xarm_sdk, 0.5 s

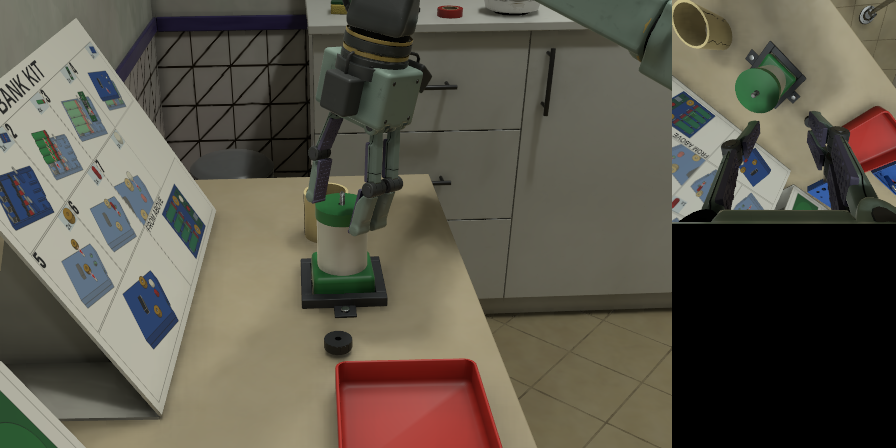R 654 79 133, 20 1 -98, -71 69 -13, 61. Camera 659 812 474, 0 -89 -45, -100 0 -1
arm.set_servo_cartesian([654.4, 79.1, 133.1, -172.3, 8.3, -133.2])
arm.set_gripper_position(430)

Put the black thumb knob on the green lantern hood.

arm.set_servo_cartesian([656.6, 104.3, 118.8, -172.6, 3.4, -111.4])
arm.set_gripper_position(389)
